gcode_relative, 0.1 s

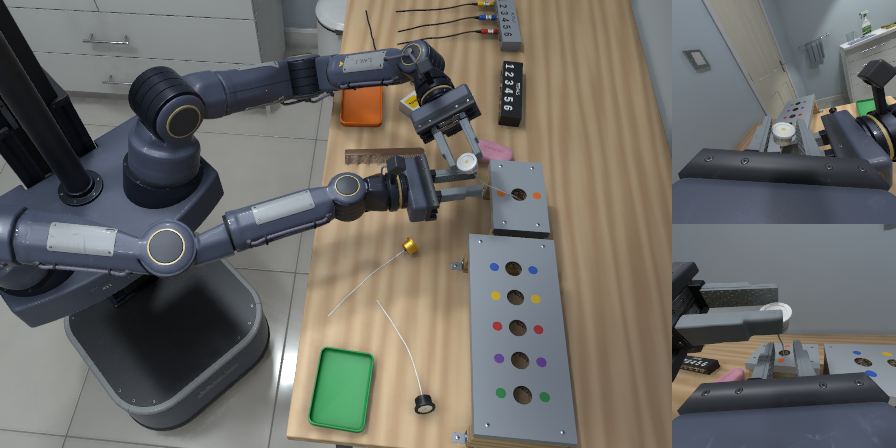R 555 504 162, 58 82 0, 82 -58 0, 26. L 534 492 225, 88 -48 -5, -44 -76 -47, 34. Camera 849 -81 992, -40 36 -84, 68 73 -2

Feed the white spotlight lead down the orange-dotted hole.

T1 G91 G1 X-0.9 Y-15.1 Z-3.4 A-0.8 B0.9 C1.8 S25.9
T2 G91 G1 X2.8 Y3.6 Z2.7 A-1.1 B0.3 C3.0 S28.1
